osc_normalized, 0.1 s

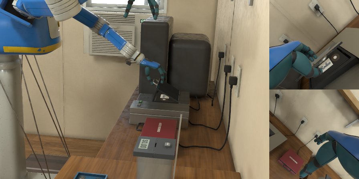R 530 -211 531, 0 0 -100, 100 0 0, 96, tips 15 -12 123, 21 106 124, 4 106 125. L 609 182 165, 30 -2 -95, -95 7 -30, 35, tips 15 -22 124, 21 -72 126, 4 -72 125. Base. Camera 613 -1688 630, -6 96 -26, 100 7 3

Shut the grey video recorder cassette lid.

[0.000, 0.000, 0.000, 0.000, 0.000, 0.000, -1.00, 0.000, 0.000, 0.000, 0.000, 0.000, 0.000, 0.000, 0.000, 0.000, -0.021, 0.003, -0.068, -0.002, -0.074, 0.001, 0.27, 0.000, 0.000, 0.000, 0.000, 0.000, 0.000, 0.000, 0.000, 0.000, 0.000, 0.000, 0.000]
